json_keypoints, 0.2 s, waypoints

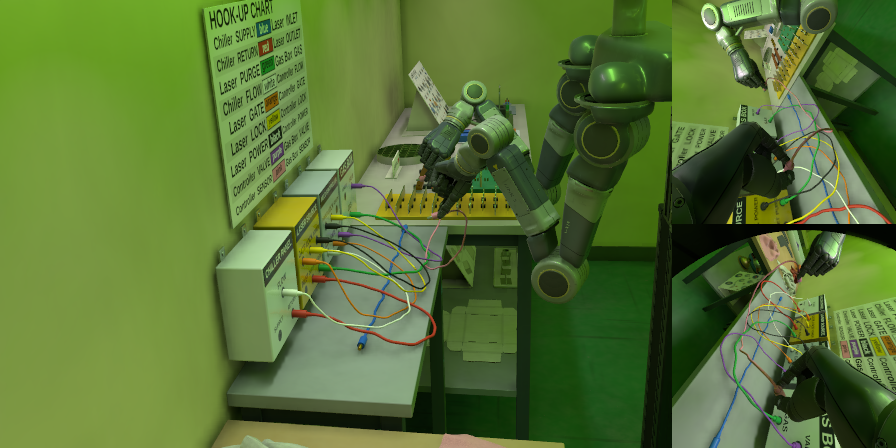R 454 -299 194, 51 -6 -86, 17 99 3, 1, tips 11 35 124, 18 57 126, 7 45 63, -10 43 56, -22 42 51. L 394 26 211, 48 6 -87, -16 99 -2, 1, tips 14 -35 124, 16 -57 126, 7 -45 63, -10 -43 56, -22 -42 51. Base. Camera 266 1499 730, 23 -91 -34, -97 -21 -8
{"right": {"points": [392.7, -291.7, 297.2, 452.4, -309.5, 194.1, 456.0, -288.7, 194.8], "thumb": [11.2, 34.9, 124.3], "index": [17.5, 57.3, 126.5], "middle": [6.5, 44.7, 62.6], "ring": [-10.1, 42.9, 55.8], "little": [-21.8, 41.6, 50.8]}, "left": {"points": [336.3, 18.8, 315.9, 392.3, 36.2, 210.7, 395.7, 15.7, 211.2], "thumb": [13.9, -35.3, 124.1], "index": [16.0, -57.2, 126.1], "middle": [6.5, -45.0, 62.7], "ring": [-10.0, -43.2, 55.6], "little": [-21.8, -41.6, 50.8]}, "base": [0.0, 0.0, 0.000]}

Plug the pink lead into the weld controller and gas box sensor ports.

{"right": {"points": [403.0, -299.0, 306.5, 467.0, -311.8, 205.3, 469.5, -292.0, 206.4], "thumb": [13.9, 47.6, 120.5], "index": [18.6, 42.4, 121.2], "middle": [6.5, 44.5, 62.7], "ring": [-10.3, 43.1, 55.6], "little": [-21.4, 41.6, 50.7]}, "left": {"points": [358.7, -19.1, 321.8, 420.6, -6.7, 219.2, 423.0, -26.5, 220.2], "thumb": [18.1, -61.1, 113.2], "index": [20.8, -31.0, 114.0], "ring": [-10.2, -43.5, 55.4], "little": [-21.4, -41.6, 50.8]}, "base": [0.1, 0.1, 0.000]}
